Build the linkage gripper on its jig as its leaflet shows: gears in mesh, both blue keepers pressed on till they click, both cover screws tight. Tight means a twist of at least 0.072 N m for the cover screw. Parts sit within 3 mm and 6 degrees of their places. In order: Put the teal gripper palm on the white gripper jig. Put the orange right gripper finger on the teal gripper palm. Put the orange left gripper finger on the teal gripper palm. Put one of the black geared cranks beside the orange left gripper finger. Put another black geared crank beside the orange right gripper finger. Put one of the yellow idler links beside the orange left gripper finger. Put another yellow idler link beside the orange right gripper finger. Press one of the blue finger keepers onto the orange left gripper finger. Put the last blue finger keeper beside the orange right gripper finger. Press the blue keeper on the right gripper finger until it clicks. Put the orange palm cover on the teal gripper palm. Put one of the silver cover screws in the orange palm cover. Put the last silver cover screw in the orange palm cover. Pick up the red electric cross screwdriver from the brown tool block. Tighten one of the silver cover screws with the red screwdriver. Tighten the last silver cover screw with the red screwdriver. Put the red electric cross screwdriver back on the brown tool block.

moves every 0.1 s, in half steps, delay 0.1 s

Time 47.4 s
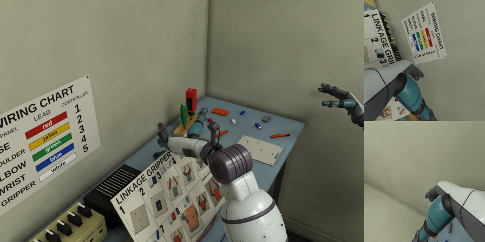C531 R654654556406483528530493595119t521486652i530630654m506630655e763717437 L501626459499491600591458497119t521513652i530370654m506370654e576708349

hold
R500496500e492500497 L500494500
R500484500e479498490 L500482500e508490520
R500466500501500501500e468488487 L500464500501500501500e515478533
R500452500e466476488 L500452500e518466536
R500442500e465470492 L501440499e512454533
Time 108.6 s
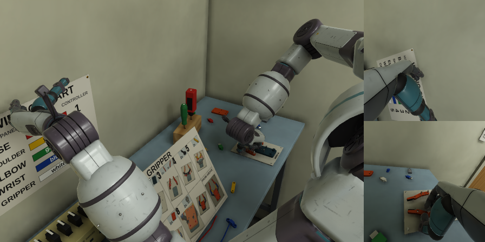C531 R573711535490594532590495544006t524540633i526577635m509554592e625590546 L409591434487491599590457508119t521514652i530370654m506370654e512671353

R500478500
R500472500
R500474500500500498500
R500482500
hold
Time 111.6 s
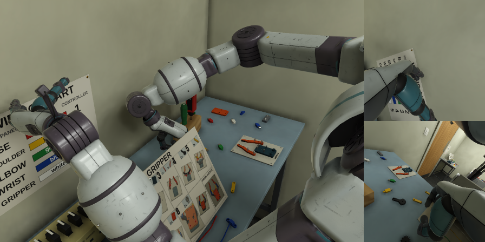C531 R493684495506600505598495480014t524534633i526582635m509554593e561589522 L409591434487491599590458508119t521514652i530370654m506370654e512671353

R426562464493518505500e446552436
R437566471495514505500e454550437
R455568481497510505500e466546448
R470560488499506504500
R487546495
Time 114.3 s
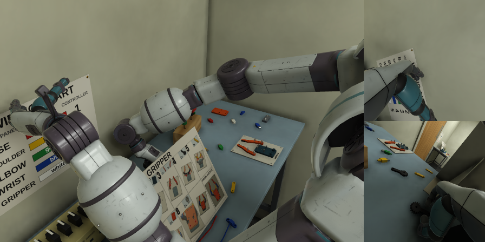C531 R480714491503600499594496465014t524534633i526582635m509554593e547611502 L409591434487491599590457508119t521514652i530370654m506370654e512671353

hold
hold
R500506500e498496500
R500508500i500501500e496496497
hold
hold
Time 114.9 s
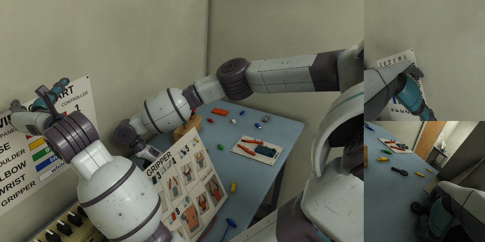C531 R480715491503600500594497465014t524534633i526582635m509554593e547611501 L409591434487491599590457508119t521514652i530370654m506370654e512671353

R500502500t500501501i500499501
R500498500t499505501i500496501
R500496500
Rt500504500i501495500
Ri500495500
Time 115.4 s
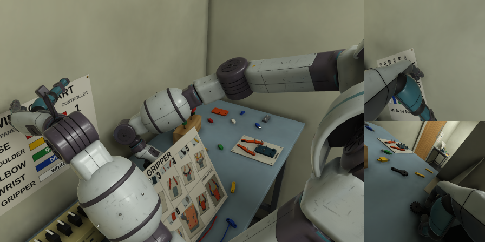C531 R480715491503600499594497465009t524537634i526580635m509554593e547610502 L409591434487491599590457508119t521514652i530370654m506370654e512671353

Ri500495500
Rt500501500i501495500
Rt500503500i501495500
Rt500504500i501495500
Rt500504500i500495500
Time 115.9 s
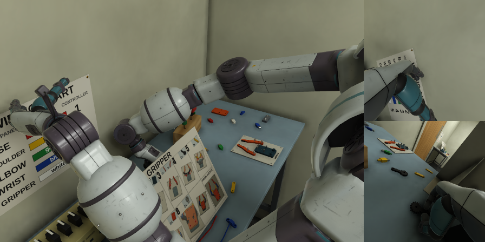C531 R480714491503600499594497465003t524540634i527572635m509554593e547610502 L409591434487491599590458508119t521514652i530370654m506370654e512671353

Rt500500499i500499500
Rt500501499i500498499m500500499
Rt501504497i501497497m500500496
Rt501505498i501495497
Rm500500496
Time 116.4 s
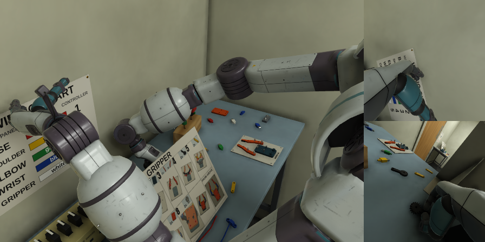C531 R480714491503600499594496465000t524542633i527570635m509554591e547610502 L409591434487491599590457508119t521514652i530370654m506370654e512671353

Rt500506498i501494498m500500496
Rm500500496
R500498500m500500496
R500492500m500500496
R502480500
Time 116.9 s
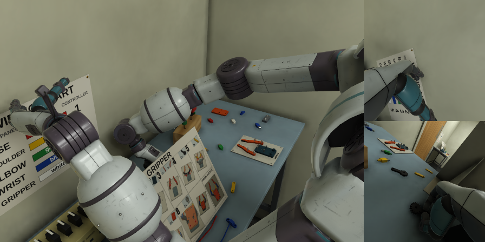C531 R480714491504600499594496465000t524542633i527569636m509554585e547610502 L409591434487491599590458508119t521514652i530370654m506370654e512671353

R504468503m500500496
R515452507496504501500
R532440513494508501500
R556434524490516498500m500501498e566462577
R578438530488522498500e585464585
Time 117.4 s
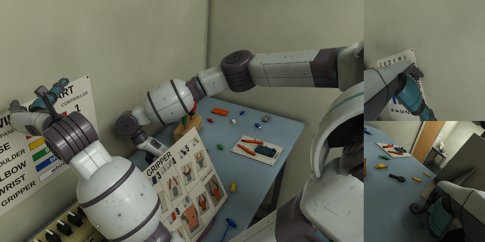C531 R482705492503600498593497463000t524542633i527570636m509555580e552605510 L409591434487491599590457508119t521514652i530370654m506370654e512671353

R594450538484528497500e604474589
R600458541484530497500e615482585
R606470542484530497500e621488576
R606476540486532497500e627490569
R608480541489534496500e631490559
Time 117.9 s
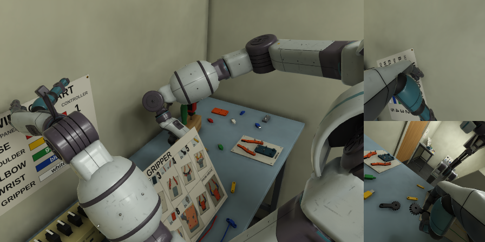C531 R505692500502599487582491444000t523542633i527570636m509556578e578598531 L409591434487491599590457508119t521514652i530370654m506370654e512671352

R610486541491534496500e631492549
R612490541493534496500e632490541
R610492541495534497500e634486534
R612500539497534495500e632486525
R610504539501534496500e629484518
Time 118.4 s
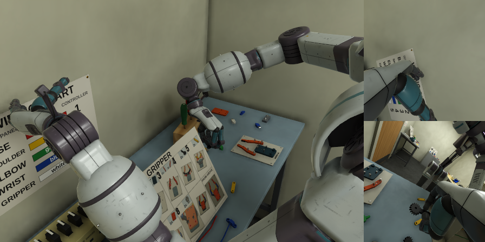C531 R532688510499598481562486423000t523542633i527570636m509556578e612595543 L409591434487491599590458508119t521514652i530370654m506370654e512671352

R608506541503534496500e626480512
R608512539505534495500
R607516538507532493500
R605520536509530494500
R599530533511528494500t502505498i501494496
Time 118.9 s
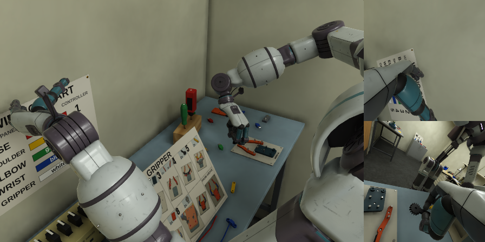C531 R560690520498599486537488408000t523542633i527570636m509556578e644590546 L409591434487491599590458508119t521514652i530370654m506370654e512671353

R590536529513524495500
R571540523511518494500
R550542516509512496500e530492494
R527538510
R511530506502502498500
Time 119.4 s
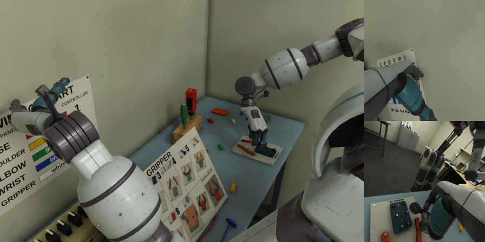C531 R580700527501600496518496402000t525542633i527569636m509556578e662587543 L410591434487491599590458508119t521514652i530370654m506370654e512671353

hold
R502506500
R500500500502500502500
hold
hold
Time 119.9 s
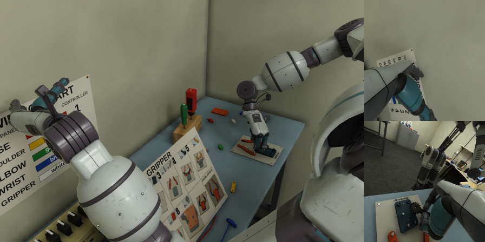C531 R582704528501600497517497401000t525542633i527569635m509556578e662588543 L409591434487491599590458508119t521514652i530370654m506370654e512671353

hold
hold
R500506500503500496500
R500512500505498497500
R500514500505498497500
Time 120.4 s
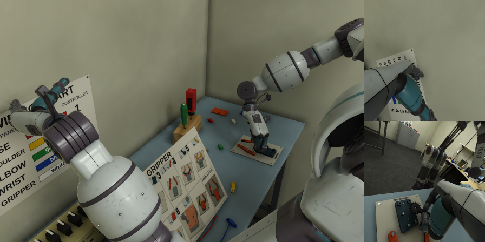C531 R582704528502600499517498401000t525542633i527569635m509556578e662588543 L409591434487491599590458508119t521514652i530370654m506370654e512671353

R500508500503498496500
hold
R500502500
R500502500
hold
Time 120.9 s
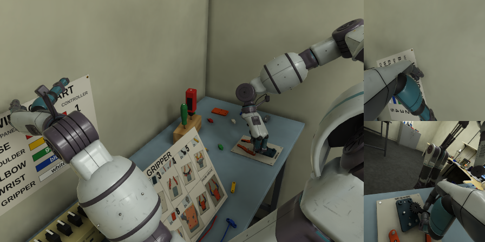C531 R582706528503600500518500402000t525542633i527569635m509556578e660589543 L409591434487491599590458508119t521514652i530370654m506370654e512671353

hold
R500502500
R500504500498498500500
R500506500
R500506500
R500506500
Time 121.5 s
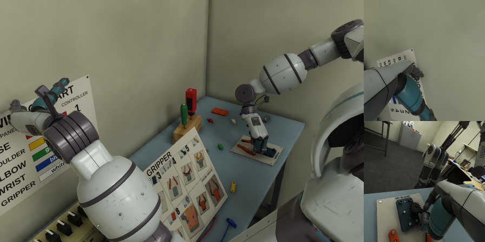C531 R582707528504600499519499402000t525542633i527569635m509556578e659590544 L409591434487491599590457508119t521514652i530370654m506370654e512671353

R500504500
hold
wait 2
R500506500
R500510500
R500512500
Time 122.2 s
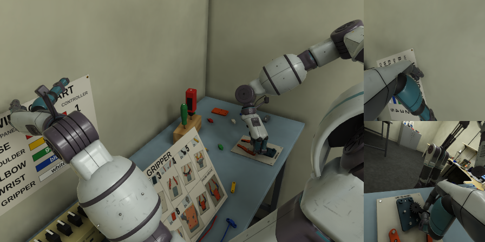C531 R582708528503600499519499402000t525542633i527569635m509556578e659590544 L409591434487491599590458508119t521514652i530370654m506370654e512671353

R500510500
R500508500
hold
R500502500
hold
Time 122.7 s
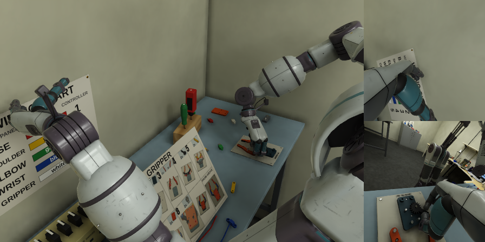C531 R582710528504600499519499402000t525542633i527569635m509556578e658591544 L409591434487491599590457508119t521514652i530370654m506370654e512671353

hold
Rt500503499i501497498
Rt500500501i500499500
Rt500499500i500501500
hold
